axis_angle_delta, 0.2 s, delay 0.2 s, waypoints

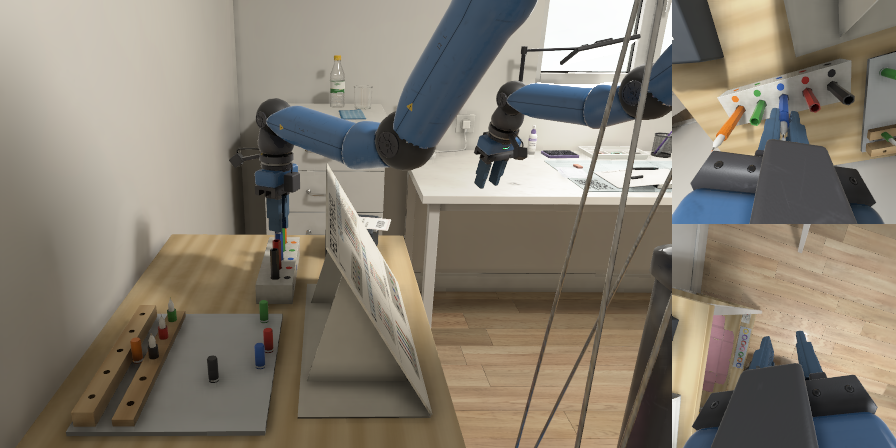R 657 81 952, 30 9 -95, 43 -90 5, 34. L 423 577 923, -1 0 -100, -90 44 1, 15. Base. Camera -696 461 1345, 94 0 -35, 0 -100 1

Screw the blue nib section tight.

right position: -0.1 0.0 0.0
left position: 0.0 0.0 0.0; rotation: -0.01 -0.10 1.00 4.3; gripper: 2.3
base: 0.0 0.0 0.0
